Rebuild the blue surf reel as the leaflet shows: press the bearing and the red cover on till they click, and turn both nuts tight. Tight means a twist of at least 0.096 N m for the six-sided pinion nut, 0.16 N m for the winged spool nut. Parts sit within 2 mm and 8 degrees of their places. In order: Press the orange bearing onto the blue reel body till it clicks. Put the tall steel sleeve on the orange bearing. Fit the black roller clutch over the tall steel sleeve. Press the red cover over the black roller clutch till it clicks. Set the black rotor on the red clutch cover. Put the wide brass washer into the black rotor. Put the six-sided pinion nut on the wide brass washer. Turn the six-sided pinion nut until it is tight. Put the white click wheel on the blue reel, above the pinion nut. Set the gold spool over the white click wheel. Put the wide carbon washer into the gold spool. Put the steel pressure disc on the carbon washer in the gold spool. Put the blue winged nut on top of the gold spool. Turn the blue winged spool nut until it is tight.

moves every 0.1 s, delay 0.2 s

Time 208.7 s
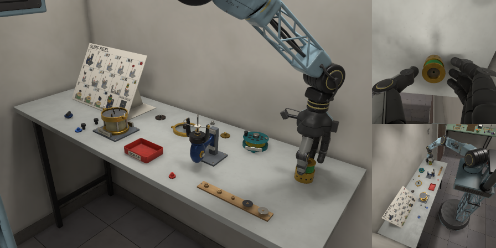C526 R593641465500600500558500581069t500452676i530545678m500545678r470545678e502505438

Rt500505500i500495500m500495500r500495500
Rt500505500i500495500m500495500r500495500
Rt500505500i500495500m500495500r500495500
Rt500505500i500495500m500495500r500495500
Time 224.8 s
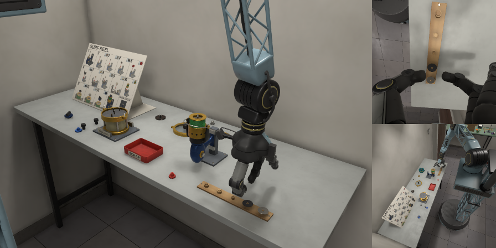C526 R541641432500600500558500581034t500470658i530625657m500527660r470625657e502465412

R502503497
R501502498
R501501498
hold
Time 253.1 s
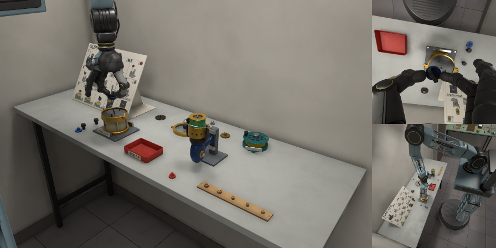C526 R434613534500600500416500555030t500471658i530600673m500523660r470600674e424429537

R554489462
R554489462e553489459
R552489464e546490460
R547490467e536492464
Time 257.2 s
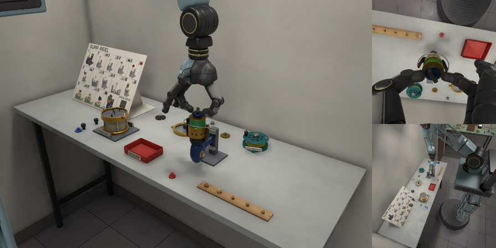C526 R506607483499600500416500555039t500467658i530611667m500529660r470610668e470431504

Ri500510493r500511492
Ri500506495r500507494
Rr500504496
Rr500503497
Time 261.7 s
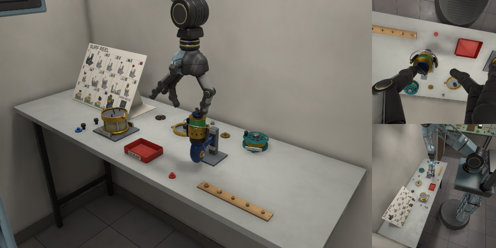C526 R499602485500600500417500555082t500445676i530624657m500550678r470623658e465424505

R481500504t500501500e502493492
R483500511t500503500e496496502
R489500516t500504500e492500510
R496501519t500505500e488503517
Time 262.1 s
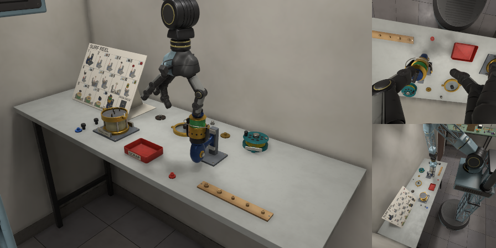C526 R492602486500600500417500555084t500442676i530624657m500550678r470623658e467421500

R504501519t500506500e486506521
R510501518t500506500e487507521
R518500513t500504500e491508516
R521500505t500501500e496508510
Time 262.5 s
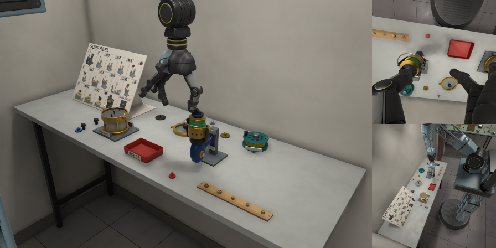C526 R492602493500600500417500556078t500449676i530624657m500550678r470623658e462423507

R521500495t500499500e502507502
R518500489t500497500e507504496
R513500483t500494500e511501489
R506500480t500492500e513498485
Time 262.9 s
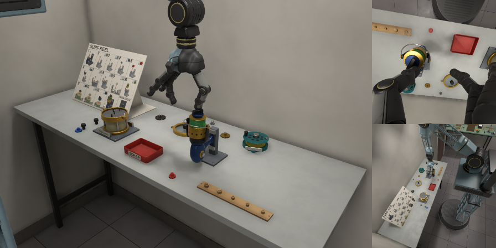C526 R499602493500600500417500555073t500454675i530624657m500550678r470623658e461425510

R497500479t500492500e513495481
R489500482t500493500e512493481
R483500487e509492482
R481500494e506492486
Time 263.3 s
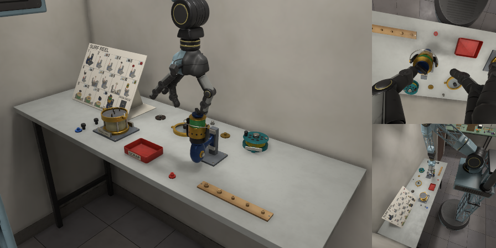C526 R499602485500600500417500555082t500445675i530624657m500550678r470623658e466424503

R481500503t500500501e502494492
R483500510t500502501e497496500
R489500516t500504501e492499510
R494501519t500506500e488503517
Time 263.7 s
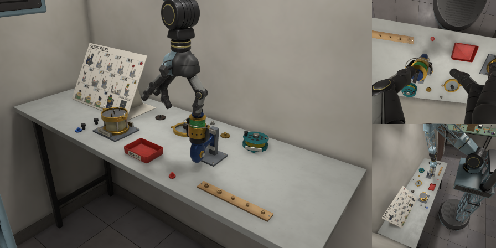C526 R492602486500600500417500556086t500441676i530624657m500550678r470623658e467421499

R502501520t500507500e486505522
R510501518t500507500e486508522
R518500513t500505500e490508518
R521500505e495508512
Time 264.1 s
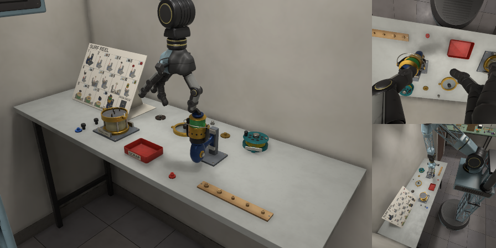C526 R493602493500600500417500556077t500449676i530624657m500550678r470623658e462423506

R520500497t500499500e502507503
R518501490t500497500e507505496
R514500484t500494500e511502489
R507500480t500492500e513499485
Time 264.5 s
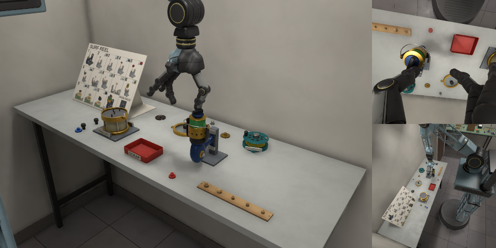C526 R500602492500600500417500555073t500454676i530624657m500550678r470623658e462425509

R498500479t500492500e513496482
R490500480t500493500e512494480
R484500486t500495500e510492481
R481500493e508492484
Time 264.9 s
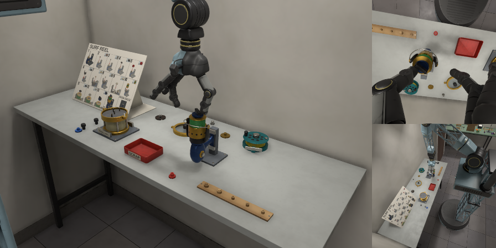C526 R499602485500600500417500555082t500445676i530624657m500550678r470623658e466424503

R481500502t500500501e503494491
R483500509t500502501e498496498
R487500516t500504500e493499508
R493501519t500506500e489502516
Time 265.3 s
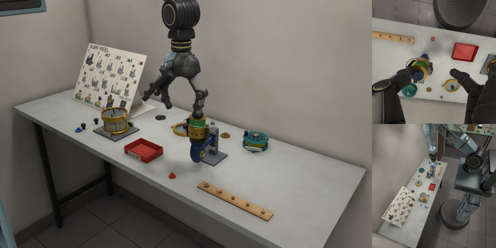C526 R493602485500600500417501555086t500441676i530624657m500550678r470623658e468421498

R501501520t500507500e486505522
R509501518t500508500e485508524
R517500514e488508520
R520500507t500502500e493509514
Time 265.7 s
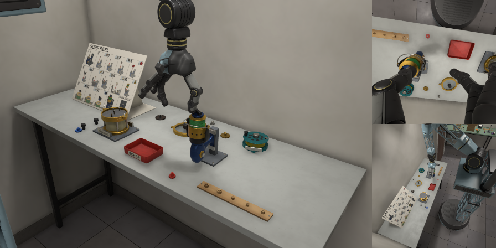C526 R492603493500600500417500556077t500449676i530624657m500550678r470623658e463422506

R521500498e500507505
R518500492t500498500e505505498
R513500492t500495500e506503496
Rt500493500e504501497
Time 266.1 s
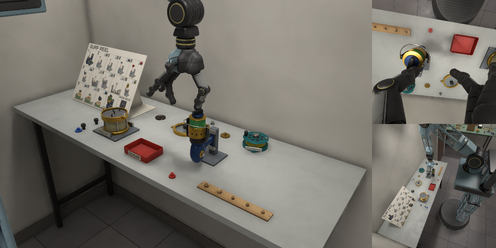C526 R499603493500600500417500555073t500454676i530624657m500550678r470623658e462425509

Rt500492500
Rt500492500
Rt500492500
Rt500493500
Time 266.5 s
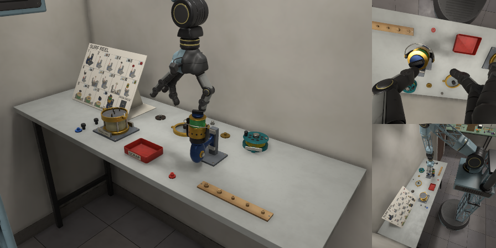C526 R500603492500600500417500555077t500450676i530624657m500550678r470623658e463426509

R501500496
R502500490
R502500483
R497500480t500497501
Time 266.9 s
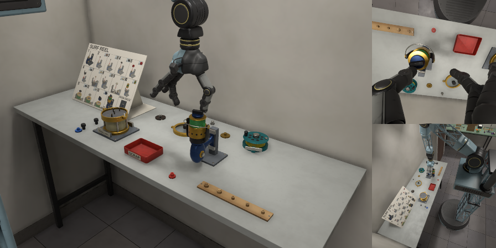C526 R501603490500600500417500555081t500445676i530624657m500550678r470623658e464425508

R490500481t500498501
R484500488t500500501
R481500494t500502500
R481500503t500504500
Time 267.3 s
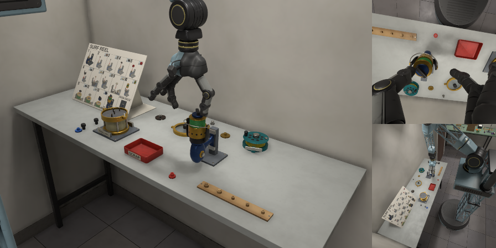C526 R498603484500600500417500555085t500441676i530624657m500550678r470623658e468423500

R483500509t500506500
R488500515t500507500
R494500519t500507500
R502500520t500507499
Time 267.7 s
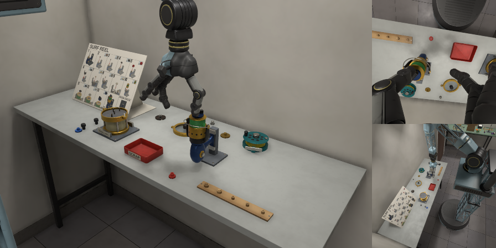C526 R491603488500600500417500556083t500443676i530624657m500550678r470623658e468421499

R509501518t500507499
R517501513
R520500506t500501500
R520500498t500498500
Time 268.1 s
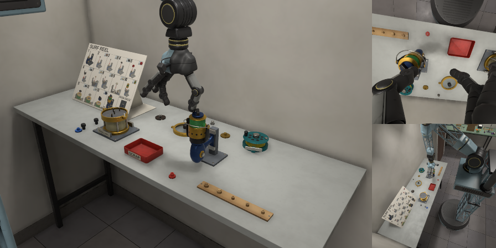C526 R494603494500600500417500556075t500452675i530624657m500550678r470623658e462424508

R518500491t500496501
R514500484t500494501
R508500480t500493501
R499500480t500492501
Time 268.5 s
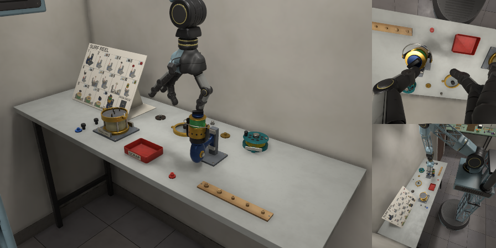C526 R501603491500600500417500555074t500453676i530624657m500550678r470623658e463426509

R493500485t500493500
R490500492t500495500
R488500497
R487500498t500501500
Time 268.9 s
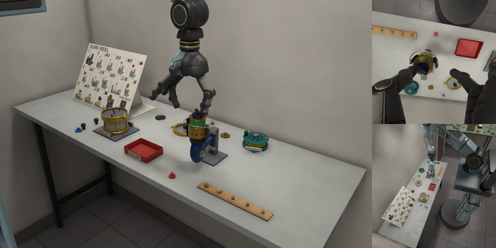C526 R499603487501600500416500554084t500442676i530624657m500550678r470623658e467424503

R487501497t500504500
R487501497t500507500
R488501497t500511500
Rt500514500
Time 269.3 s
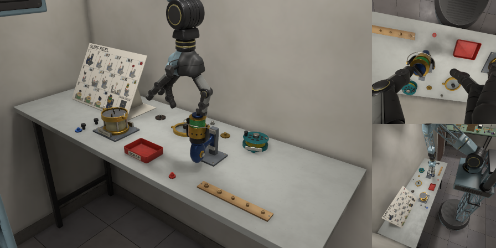C526 R497603487501600500415501553091t500436675i530624657m500550678r470623658e467423501

R491501497t500517500
Rt500519500
Rt500521500
Rt500523499
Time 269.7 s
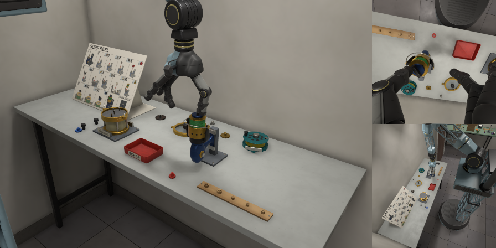C526 R497603487501600500415501553091t500436675i530624657m500550678r470623658e467422501

Rt500525499
Rt500526499
Rt500528498
Rt500529498
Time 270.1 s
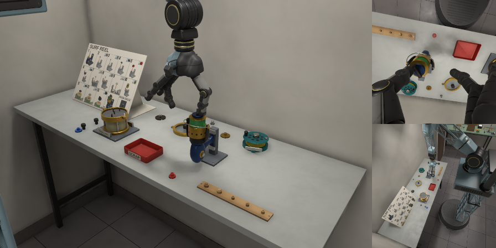C526 R497603487501600500415501553088t500439676i530624657m500550678r470623658e467422501

Rt500530497
Rt500530497
R494501499t500531497
R501501498t500532496
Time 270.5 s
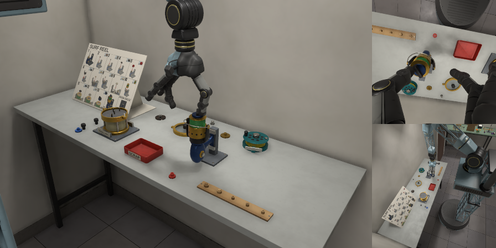C526 R497603486502600500415501553086t500441676i530624657m500550678r470623658e467422501

R505499498t500532496
R507496500
R504491501
R499487501t500515497
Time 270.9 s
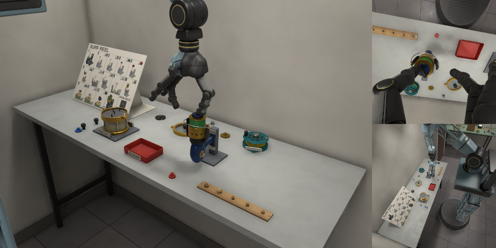C526 R501601485500600500416500555065t500461675i530624657m500550678r470623658e466424503

R496481499t500504499
R494474497t500489502e486477496
R491471495t500480503e485474494
R488473494t500480503e484475495
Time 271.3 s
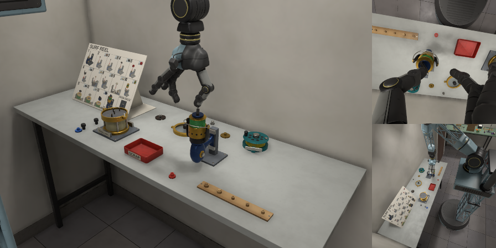C526 R499593485500600500417500555061t500465674i530624657m500550678r470623658e461418504

R488479495t500486501e486481497
R490485496t500492500e489486498
R493490497e492491500
R495494498e495495500
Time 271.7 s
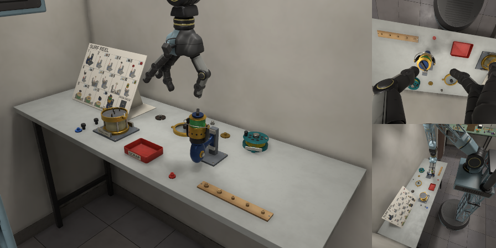C526 R496585483500600500417500555077t500450676i530624657m500550678r470623658e456409501

Re497498501
R500499500
hold
hold
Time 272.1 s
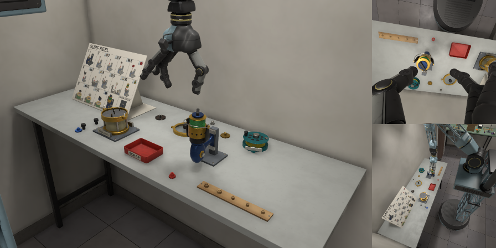C526 R494584483500600500417500555079t500448676i530624657m500550678r470623658e455408501

hold
hold
hold
hold
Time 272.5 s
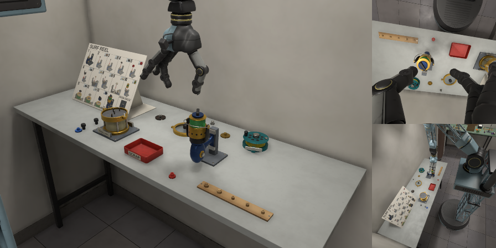C526 R494584483500600500417500555079t500448676i530624657m500550678r470623658e455408502

hold
hold
hold
hold
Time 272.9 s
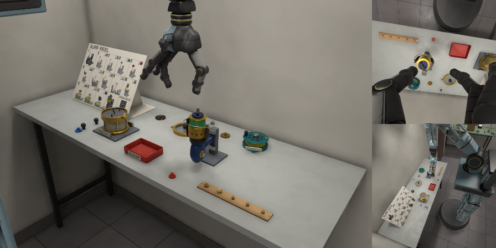C526 R494584483500600500417500555079t500448676i530624657m500550678r470623658e455408502

done
